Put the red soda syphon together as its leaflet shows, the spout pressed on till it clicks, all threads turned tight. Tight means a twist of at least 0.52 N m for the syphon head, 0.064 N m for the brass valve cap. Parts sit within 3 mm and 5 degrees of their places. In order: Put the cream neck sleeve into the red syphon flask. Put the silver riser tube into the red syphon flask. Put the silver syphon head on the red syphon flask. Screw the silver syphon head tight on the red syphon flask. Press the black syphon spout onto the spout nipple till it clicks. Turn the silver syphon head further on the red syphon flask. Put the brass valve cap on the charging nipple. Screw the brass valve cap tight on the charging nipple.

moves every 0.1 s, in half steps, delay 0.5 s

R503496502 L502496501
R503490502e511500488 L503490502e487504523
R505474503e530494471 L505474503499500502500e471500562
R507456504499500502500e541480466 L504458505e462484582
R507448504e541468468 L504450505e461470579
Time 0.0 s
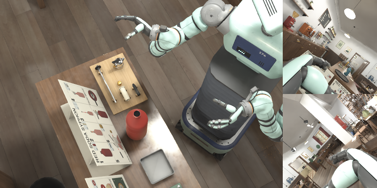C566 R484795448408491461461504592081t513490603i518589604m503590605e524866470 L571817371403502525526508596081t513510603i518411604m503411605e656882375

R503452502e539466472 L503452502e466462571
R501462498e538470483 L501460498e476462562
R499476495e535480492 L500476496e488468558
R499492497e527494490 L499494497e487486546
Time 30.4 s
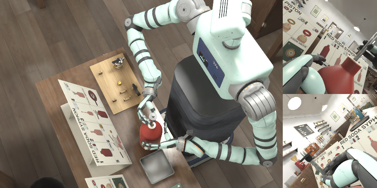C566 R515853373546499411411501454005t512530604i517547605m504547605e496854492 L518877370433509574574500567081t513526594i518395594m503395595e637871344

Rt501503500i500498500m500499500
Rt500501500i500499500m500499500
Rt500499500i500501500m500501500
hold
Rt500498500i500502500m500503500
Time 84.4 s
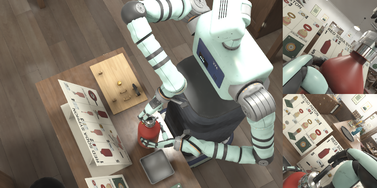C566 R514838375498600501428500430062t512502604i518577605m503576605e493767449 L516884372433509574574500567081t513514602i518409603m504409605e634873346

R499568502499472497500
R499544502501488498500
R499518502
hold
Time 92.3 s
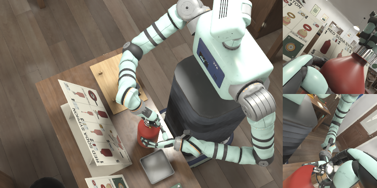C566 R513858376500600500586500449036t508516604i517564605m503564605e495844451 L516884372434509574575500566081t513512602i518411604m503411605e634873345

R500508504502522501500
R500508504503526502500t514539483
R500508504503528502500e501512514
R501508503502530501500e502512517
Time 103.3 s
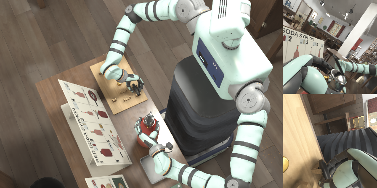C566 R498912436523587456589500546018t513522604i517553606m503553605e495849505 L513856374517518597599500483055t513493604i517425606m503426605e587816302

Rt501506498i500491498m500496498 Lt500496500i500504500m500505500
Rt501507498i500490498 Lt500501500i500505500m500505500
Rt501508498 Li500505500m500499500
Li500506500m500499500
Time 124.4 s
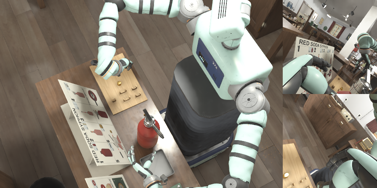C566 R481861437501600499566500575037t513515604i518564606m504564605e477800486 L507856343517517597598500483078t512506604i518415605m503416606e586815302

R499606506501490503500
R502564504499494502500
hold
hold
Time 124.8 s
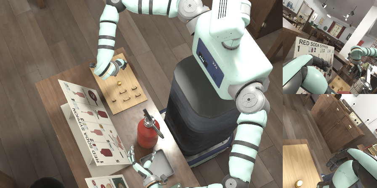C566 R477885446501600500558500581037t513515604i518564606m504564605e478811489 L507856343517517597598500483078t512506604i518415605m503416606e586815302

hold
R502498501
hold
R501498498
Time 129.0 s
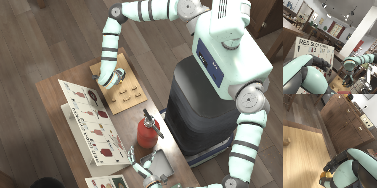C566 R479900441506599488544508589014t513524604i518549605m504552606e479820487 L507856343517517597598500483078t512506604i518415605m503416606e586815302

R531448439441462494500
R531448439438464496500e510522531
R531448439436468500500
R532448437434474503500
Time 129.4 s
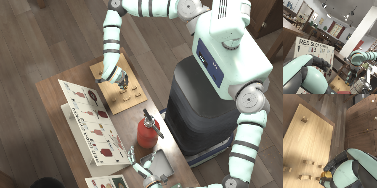C566 R486887427526587458516539591013t513525604i518549605m503552605e479816492 L507856343517517597598500483078t512506604i518415605m503416606e586815302

R533448436431476504500
R532450437430480506500
R533450436432486507500
R534452434431490508500
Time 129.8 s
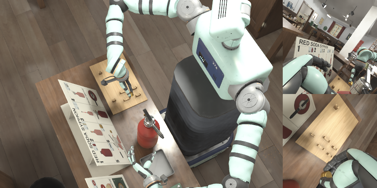C566 R493875412543561433494575565013t513525604i518549605m503552605e480819498 L507856343517517597598500483078t512506604i518415605m503416606e586815302

R531456439432494509500
R518470464456498505500
hold
Rt501512496i499493498
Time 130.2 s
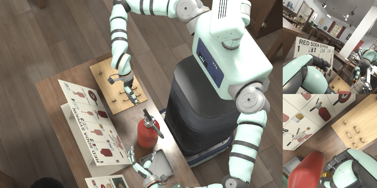C566 R500863397552525419482597518013t513525604i518549605m503552605e484828502 L507856343517517597598500483078t512506604i518415605m503416606e586815302

Rt501510497i499494498m500495498
R503498499
R501496494498496499500
R500496488498490499500m501495498
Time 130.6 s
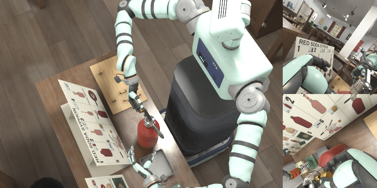C566 R504856388555501416478597487013t513525604i518549605m503552605e488837502 L507856343517517597598500483078t512506604i518415605m503416606e586815302

R501496487499490502500
R502496489499494502500
R505496491
R508496493
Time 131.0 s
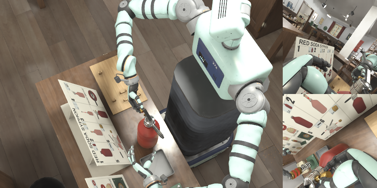C566 R504856387555500417479597486014t513525604i518549605m503552605e488838501 L507856343517517597598500483078t512506604i518415605m503416606e586815302

R508496493500500500500
R508496493
hold
hold
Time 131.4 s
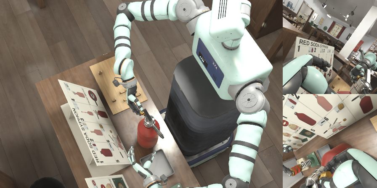C566 R504856385560500420479596484014t513525604i518550605m504552605e487838498 L507856343517517597598500483078t512506604i518415605m503416606e586815302

Rt501512497i499493498m500494498
Rt501513496i499492497
R502498501504500493500t501515495i499490496m500493497
R502500501527500465500
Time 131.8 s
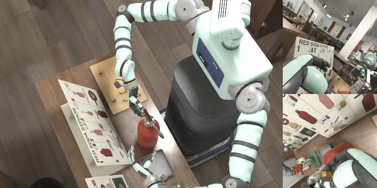C566 R505856383560500420479596484014t513525604i518549605m504553605e486838496 L507856343517517597598500483078t512506604i518415605m503416606e586815302

R502500501552500433500t500510497i500494498m501495498
R502500501561500418500t500511497m501495498
R503500502562498416500t501513496i499493498m501494498
R503500502564498417500t501515496i499492498
R503498502564500417500t502515495i499491497
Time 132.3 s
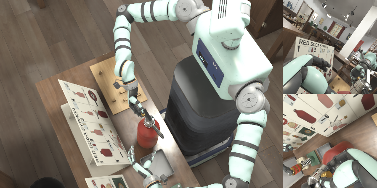C566 R505856383560500420491599493013t513525604i518549605m503552605e485837494 L507856343517517597598500483078t512506604i518415605m503416606e586815302

R505498503564500417500m500493497
R505498503562500416500m500492497
R505496503562500416500
R505496503562500416500
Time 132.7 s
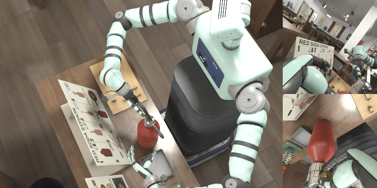C566 R506857383560500420551577538014t513525604i518549605m504553605e483835482 L507856343517517597598500483078t512506604i518415605m503416606e586815302

R505496503562500416500
R504496505562500416500
R504496505561500418500
R504496505561500418500
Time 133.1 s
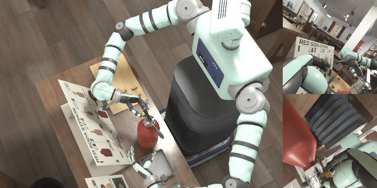C566 R506857384560500420580506560013t514525604i518549605m503552605e486840472 L507856343517517597598500483078t512506604i518415605m503416606e586815302

R504496505561500418500
R502494504561500418500t499515495
R502494501564500417500
R502494501564502417500
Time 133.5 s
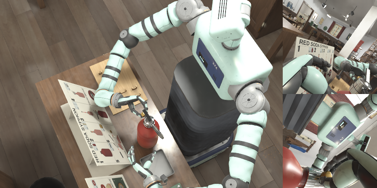C566 R507857384560500420558432544013t514525604i518549605m503552605e492849471 L507856343517517597598500483078t512506604i518415605m503416606e586815302

R502496501564502417500
R501496503562502416500
R502496501564502417500
R500496500564500417500
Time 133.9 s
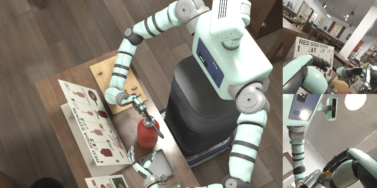C566 R507856384561500420501400501013t513525604i518549605m503552605e497856483 L507856343517517597598500483078t512506604i518415605m503416606e586815302

R498498499563500419500
R501498498560500424500t501511497i499493498m501495498
R506498501536500454500t500504499i500498499m500498499
R505498503511500485500t499500500i500501500m500501500
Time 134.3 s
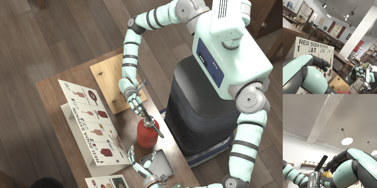C566 R506855384560499420442431457013t513525604i518549605m503552605e499856498 L507856343517517597598500483078t512506604i518415605m503416606e585815302

Rt499499500m500501500
Rt500498500i500501500m500501500
Rt500497500i500502500m500502500
Rt500494500i500507500m500506500
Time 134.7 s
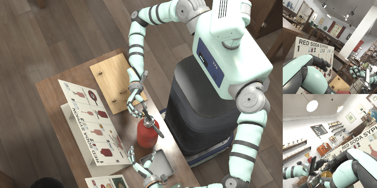C566 R506855384560499420420490440014t513525604i518550606m504553605e504859505 L507856343517517597598500483078t512506604i518415605m503416606e585815302

Rt500494500i499511499m500507499
Rt500496500
Ri500504500m500502500
hold
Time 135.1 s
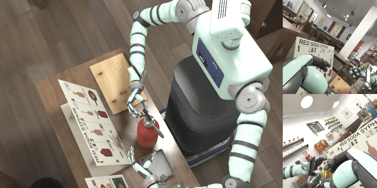C566 R506855384560499420420491441019t513522604i518552606m503555606e505860505 L507856343517517597598500483078t512506604i518415605m503416606e585815302

hold
hold
hold
R503496502
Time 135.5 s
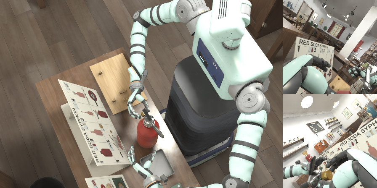C566 R506855383560499420420491441032t513517604i518562605m503562605e505860505 L507856343517517597598500483078t512506604i518415605m503416606e585815302

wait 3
R498498499477494528500
R496498500454488559500
R495500504443490571500
R502500504438494575500
R507498504434498578500
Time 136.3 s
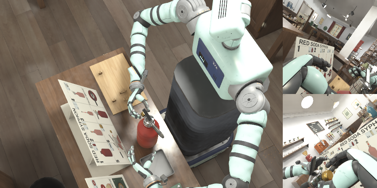C566 R506855383560499420420491441032t513517604i518562605m503561605e505860505 L507856343517517597598500483078t512506604i518415605m503416606e585815302

R507498504432500578500
R503500502432500578500
R502500501432498578500
R503500499432498578500
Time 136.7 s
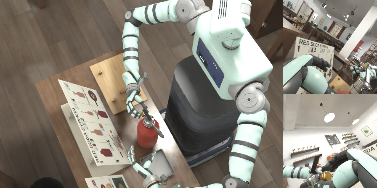C566 R506855384564500424439440449032t513517604i518562605m503561605e495852496 L507856343517517597598500483078t512506604i518415605m503416606e585815302

R503500499431500580500
R502500501431500580500
R500498500432500578500
R500498500432500578500
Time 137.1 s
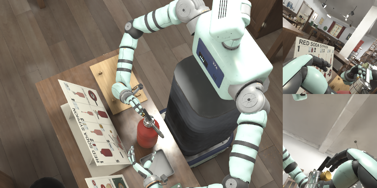C566 R506856384565500424490401492032t513517604i518562605m503561605e495855481 L507856343517517597598500483078t512506604i518415605m503416606e586815302

R501496498433500579500
R500496500433500579500e470448496
R499496502432500578500
R499496502432500578500
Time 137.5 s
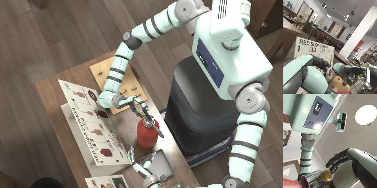C566 R506857384565500424548422541032t513517604i518562605m503561605e492849467 L507856343517517597598500483078t512506604i518415605m503416606e586815302

R499496502433500579500
R499496502433500579500
R499496502434500578500
R499494502433500577500
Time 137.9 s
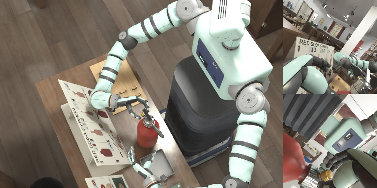C566 R506857383565500424576491565032t513517604i518562605m503561605e486839467 L507856343517517597598500483078t512506604i518415605m503416606e586815302

R501494503433500577500
R501496503433502577500
R501494503433502577500i500499500m500499500
R501494503452500555500t500504501i500495500m500495500
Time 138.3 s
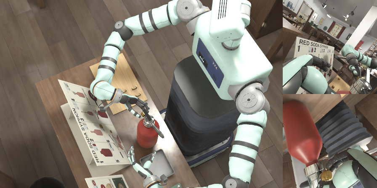C566 R506857383565500424557566549032t513517604i518562605m503561605e483835477 L507856343517517597598500483078t512506604i518415605m503416606e586815302

R501496503480500523500i500495500m500495500
R502498501t500504500i500494500m500495500
Rt500506500i500494500m500495500
Ri500494500m500495500
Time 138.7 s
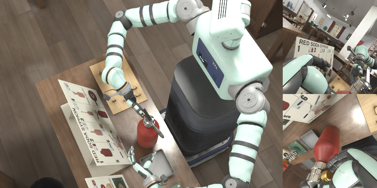C566 R505856383565500424503600503032t513517604i518562605m503561605e485837491 L507856343517517597598500483078t512506604i518415605m503416606e586815302

Rt500505500i500494500m500499500
Rt500505500i500494500
Rt500504499i499497499m500497499
Rt500510497i499493497m500494498
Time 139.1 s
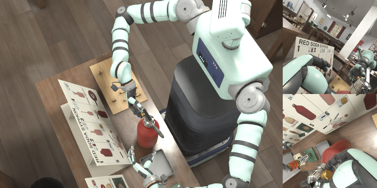C566 R505856383565500424485598488022t513521605i518556606m503556605e486838493 L507856343517517597598500483078t512506604i518415605m503416606e585815302

Rt500511496i499492497
R503498502517500478500t501512496i499491497m501493498
R503500502545500445500
R502500501563500428500e487488442
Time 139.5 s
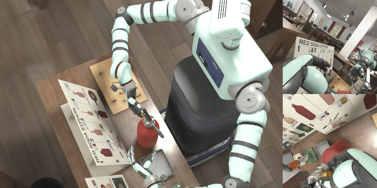C566 R505856383565500424486598488016t513525605i518551606m503555606e486838493 L507856343517517597598500483078t512506604i518415605m503416606e586815302

R502498501567500423500t501514496i500492497
R503498502568500422500t501515495i500491496m500492497
R503498502568500422500t502516495i500490496
R505496503568498422500
